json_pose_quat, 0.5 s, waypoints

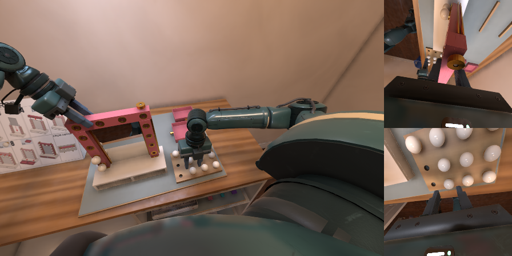R 361 -237 91, -5 11 -99, -33 -94 -9, 40. L 573 13 297, -13 -42 -90, 95 -32 1, 31. Base. Head -35 44. Camera 95 -47 605, 59 -41 -69, -57 -82 0
{"right": {"position": [0.361, -0.237, 0.091], "rotation": [0.049, -0.985, 0.164, 0.034], "gripper": 0.040}, "left": {"position": [0.573, 0.013, 0.297], "rotation": [0.134, 0.791, 0.570, -0.178], "gripper": 0.031}, "base": [0.000, 0.000, 0.000], "head": [-0.611, 0.769]}

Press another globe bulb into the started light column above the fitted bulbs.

{"right": {"position": [0.361, -0.238, 0.062]}, "left": {"position": [0.571, 0.011, 0.284], "rotation": [0.129, 0.791, 0.571, -0.178], "gripper": 0.000}}
